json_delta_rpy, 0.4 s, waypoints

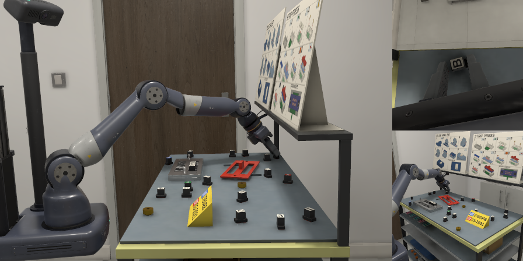R 800 177 36, 61 6 -79, 9 -100 0, 31. Base. Camera 351 -1225 342, 11 98 -15, 99 -11 -4

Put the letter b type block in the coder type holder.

{"arm": {"position": {"x": 0.0, "y": -0.1, "z": 0.0}, "rotation": {"roll": 0.0, "pitch": -0.1, "yaw": 0.2}, "grip": 0.09}, "base": {"forward": -0.2, "left": 0.4, "turn_left": 0.0}}
